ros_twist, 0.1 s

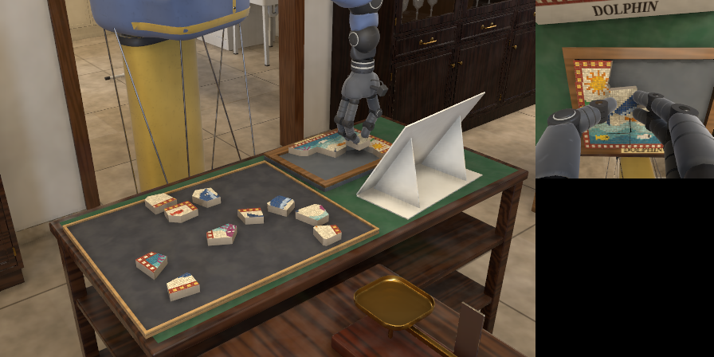R 769 -175 75, 0 0 -100, -36 -93 0, 25, tips 0 -24 177, 15 22 178, -15 24 178. Camera 1423 -1535 710, -51 73 -46, 82 57 -2

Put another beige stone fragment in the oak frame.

twist: {linear: {x: 0.002, y: 0.006, z: 0.001}, angular: {x: -0.01, y: 0.01, z: 0.04}}
gripper: {position: 0.010}
thumb: {thumb_x: 0.000, thumb_y: 0.000, thumb_z: 0.000}
index: {index_x: 0.000, index_y: 0.000, index_z: 0.000}
middle: {middle_x: 0.000, middle_y: 0.000, middle_z: 0.000}
